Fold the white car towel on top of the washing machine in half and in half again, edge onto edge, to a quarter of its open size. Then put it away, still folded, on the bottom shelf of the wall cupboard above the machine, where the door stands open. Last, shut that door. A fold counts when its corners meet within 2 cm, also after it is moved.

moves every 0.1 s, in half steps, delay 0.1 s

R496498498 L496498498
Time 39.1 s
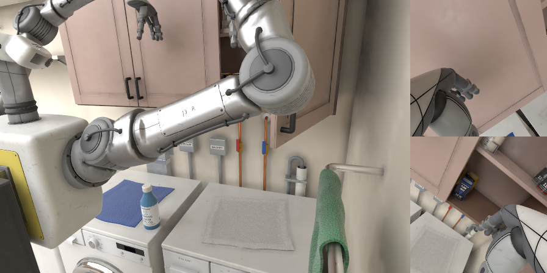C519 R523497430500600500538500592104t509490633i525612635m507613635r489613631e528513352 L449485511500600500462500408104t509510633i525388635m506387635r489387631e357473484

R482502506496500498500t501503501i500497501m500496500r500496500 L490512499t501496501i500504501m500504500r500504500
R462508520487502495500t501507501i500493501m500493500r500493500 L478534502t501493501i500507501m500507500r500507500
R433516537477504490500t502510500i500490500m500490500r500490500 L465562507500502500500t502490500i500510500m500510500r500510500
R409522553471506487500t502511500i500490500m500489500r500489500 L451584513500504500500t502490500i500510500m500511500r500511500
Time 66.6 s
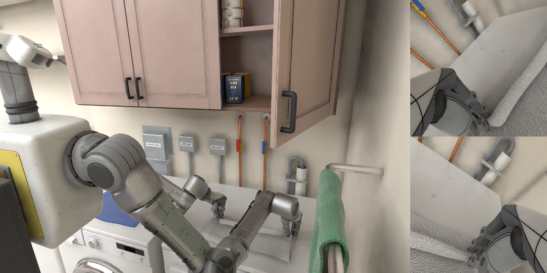C519 R576680465503600504555495583000t517541634i526555636m503553636r489552631e497639383 L507680496503600502429503430000t517460635i526447635m506445635r489448631e404596485

Rt498487500i500517500m502516499r500519500 Lt498512500i501481501r500483500
Rt497483501i499520499m502516499r500514500 Lt498514500i500480499m500482501
Rt497485501i498513499m502514499r500508499 L498496498i499486499m500490501r500490499
Rt499495501i499504500m501507501 Lt499504500i499496499m500495500r500494500
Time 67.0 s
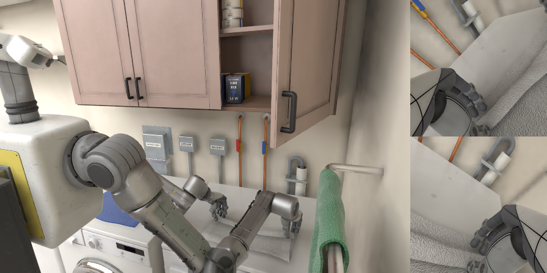C519 R576680465503600504555495583026t515529634i526573636m506570634r489572632e497639383 L507680496503600502429504430027t515471634i526427636m506428635r489431631e404596485

Rm500502501
Rt500502500r500501500 Lt500499500
Ri500499500
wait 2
R495478507t500498500i500501500m500501500r500502500 L501478508t500502500i500498500m500498500r500498500e508480503
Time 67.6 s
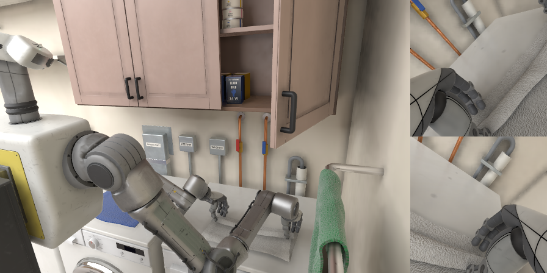C519 R576680465503600504555495583030t515528634i525574636m506574635r489574631e497639383 L507680496503600502429504430030t515472634i525426635m506426635r489426631e404596485

R489460513500498500500t499495500i500505500m500505500r500505500 L506456518t499506500i500494500m500494500r500494500
R468450517504494498500t499492500i500508500m500508500r500508500e493504507 L500436516t499509500i500491500m500491500r500491500
R439460514508490497500t498490500i500510500m500510500r500510500 L490432501t498511500i500489500m500489500r500489500
R410482507512484495500t499491500i500508500m500508500r500509500 L476438480
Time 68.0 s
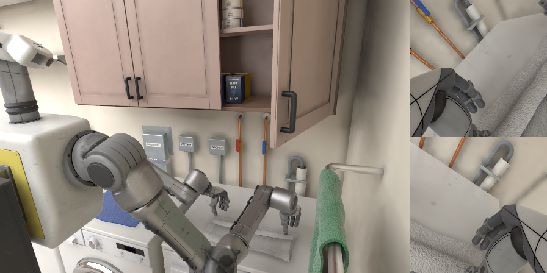C519 R574674467504600505554494584039t514523634i525578636m506578635r489579631e497639383 L508673498503600502429504430040t514477634i525421635m506421635r489420631e404591489

R394502500513480493500 L466450459
R387514495515478492500r500502500 L463460449e486478525
R393518496514480495500 L465466453e488476521
R414524502510484497500 L472474464500504502500e491482515
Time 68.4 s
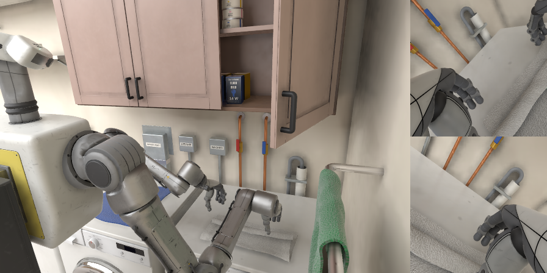C519 R554673468507599515542484589055t513515634i525586636m506586635r489587631e484645374 L502662492504600502429504430056t513485634i525413635m506413635r489413631e400585496

R437526510508490497500 L481484474500510502500
R456528518 L490492483498516502500
R472526527 L495496488498520500500
R489516533 L495496490500520500500
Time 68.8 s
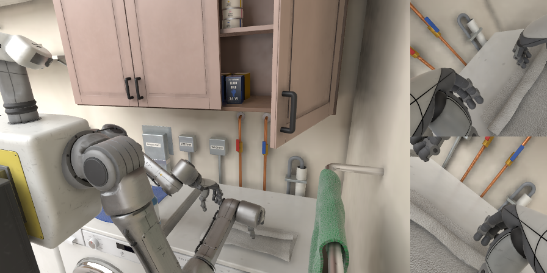C519 R540678470508597521535477591055t513515634i525586636m506586635r489587631e474648370 L499659486503600502425504434056t513485634i525413635m506413635r489413631e398582499

R502504538 L495496490500520500500
R508496539 L495496488500522500500
R508496539t500501500 L495496490500522500500
R508496539 L495496490500520500500
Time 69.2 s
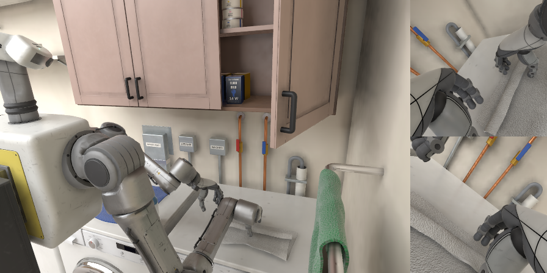C519 R540681478508597521535478591056t513514634i525586636m506586635r489587631e475649377 L498658485503600502416504446056t513485634i525413635m506413635r489413631e396581502

R506492540 L495496490498520500500
R506482544 L495496488498522500500e499482508
R502470546500498500500 L495494488500524500500
R498468540500494500500 L495494488500524500500
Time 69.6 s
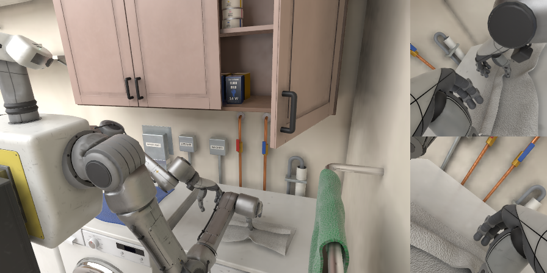C519 R542680486508598521535478591055t513515634i525586636m506586635r489587631e478648385 L498658483503600501409503460056t513485634i525413635m506413635r489413631e394578503

R493470529498488498500 L493496489500522500500
R485476513498476498500 L493496489500522500500
R478478504496468498500e544480494 L495496490500522500500
R474482499496462498500 L497496490498522500500
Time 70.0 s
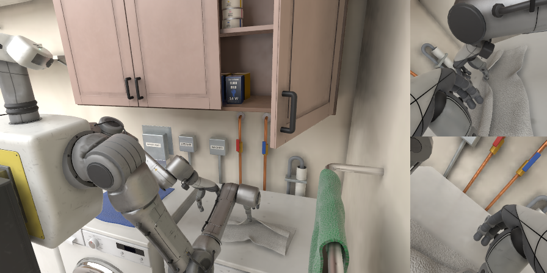C519 R541674493507598520526479594055t513515634i525586636m506586635r489587631e484645389 L497657481503600501403503475056t513485634i525413635m506413635r489413631e394575505

R476482500496462498500 L497496490498520500500
R476484500496462498500 L495496490500520500500
R474484501494462499500 L493496491500522500500
R474482499494460499500 L493496489500522500500
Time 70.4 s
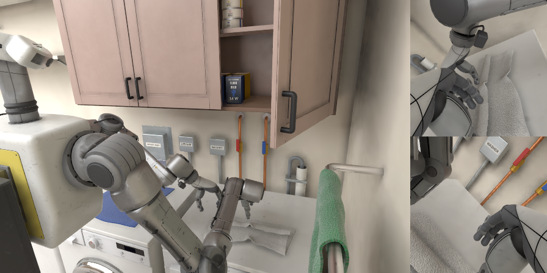C519 R536671493503598518501482598055t513515634i525586636m506586635r489587631e493641386 L497657479503600500401503490056t513485634i525413635m506413635r489413631e394572506

R474482499496460500500 L495494490500522500500
R474482501496460500500 L495496490500522500500
R474484501494462501500 L495496490498520500500
R476482500494462499500 L495496488500520500500
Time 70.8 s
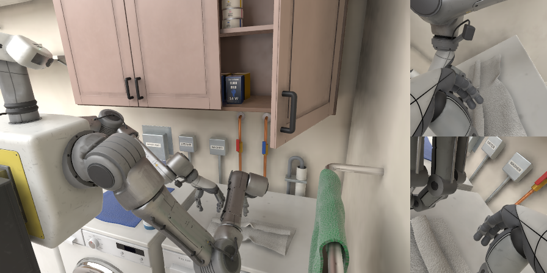C519 R532669493500599515477485596055t513515634i525586636m506586635r489587631e502635386 L497657477503600500400503504056t513485634i525413635m506413635r489413631e395568506

R474482501494462499500 L495496488500522500500
R474482499496462498500e527476530 L495494488500522500500
R474482501496460498500 L495496488500522502500
R476484500494462499500 L495496488500520502500
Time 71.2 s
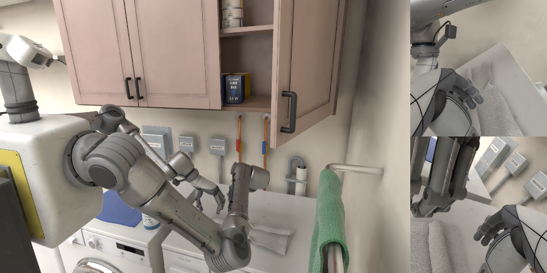C519 R527666494498599511452490587055t513515634i525586636m506586635r489587631e508630389 L496656475503600499402503519056t513485634i525413635m506413635r489413631e397562505

R476488502494462499500 L497500490500520500500
R468498505494462501500 L501514490500514500500
R461506512494462501500 L507530489500508500500
R457516514494464499500 L511542489500504500500
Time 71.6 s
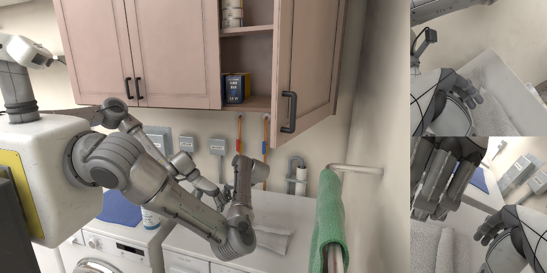C519 R521664494497600506427493568055t513515634i525586636m506586635r489587631e513625396 L497657473502600499406502534056t513485634i525413635m506413635r489413631e403556501

R459520516496466498500 L513546489
R467518513496472498500 L511540491
R475512508498480498500 L507528493
R486504503498488500500 L502512496
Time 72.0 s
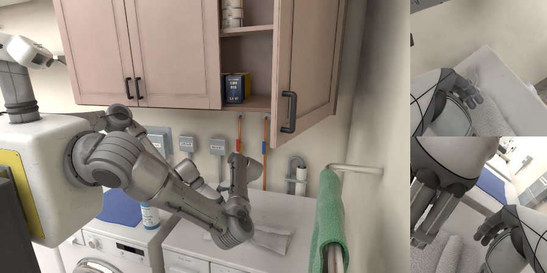C519 R514668497497600502413496549055t513515634i525586636m506586635r489587631e512623404 L500666471501600499407502536056t513485634i525413635m506413635r489413631e408562496

R492500501500496500500 L498502496
hold
R496498498
R500496498t500502500i500498500m500498500r500498500 L496498496t500497500i500502500m500501500r500502500
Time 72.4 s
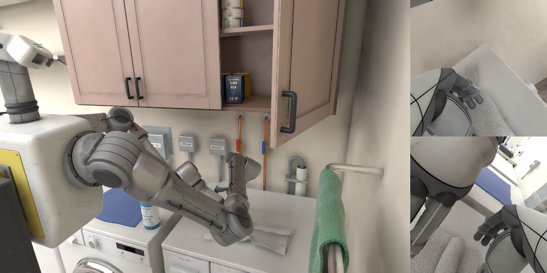C519 R512669498497600501411497545055t513515634i525586636m506586635r489587631e512623406 L501668471502600499407502536056t513485634i525413635m506413635r489413631e408564495

R509496491500508500500i500499500m500499500r500496500 L496500496500494500500t500498500i500501500r500504500
R522496482500518500500t501512498i499493499m500497499 L494500497500488500500t501491499i500504500m500502500e477540516
R535496468500528500500t500501500i500498500m500499500r500499500 L492500497500480500500t500499500i500501500m500501500r500501500
R545496462500536500500t500505500i500497500m500498500r500499500 L492498499500476498500r500501500
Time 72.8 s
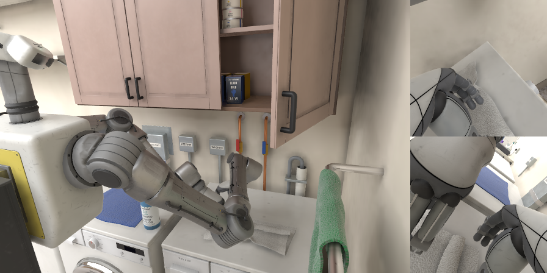C519 R515669496497600501413497550050t513518634i525584636m506585635r489584631e513623404 L501668471502600499405502532052t513482634i525415635m506414635r489416631e406567497

R550496459502540500500t499497501i500501501 L492498499500474498500t500490499i499507500m500504500
R552496459502540500500i500501500 L494500501502472498500t500501500i500501500m500501500
R552496457502540500500i500501500 L494500499502472498500t500497500i500502500m500501500
R552494459502540498500e491512453 L494500499500472498500t499506500i500498500m500500501
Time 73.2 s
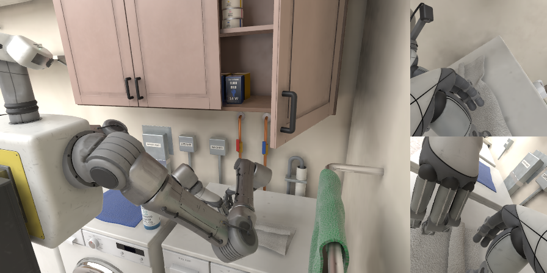C519 R525668489497600503430496571046t514520634i525582636m506583635r489583631e513625392 L500668471502600499401502514041t514475633i524420635m506417635r489417631e398580500

R550496459500540500500 L494498501500472498500t499503500i500499500m500501500
R548496459500540500500 L494498501502472500500m500501500
R548496457500540500500 L494500499502472500500
R544496458502540498500 L494500499500472498500
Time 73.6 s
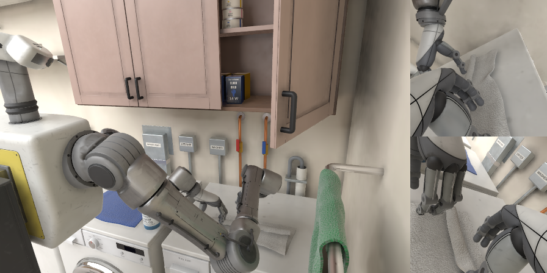C519 R536668480498600504453496588047t513520634i525583636m506583635r489583631e512627381 L499668472503600500400503494047t513481634i525418635m506417635r489417631e394588500

R538498458502540498500 L494500499500468498500e499528486
R532500459502538498500 L492500499502466498500
R528502457500538500500 L494498499502464498500
R528502457500540500500 L494498499502464498500
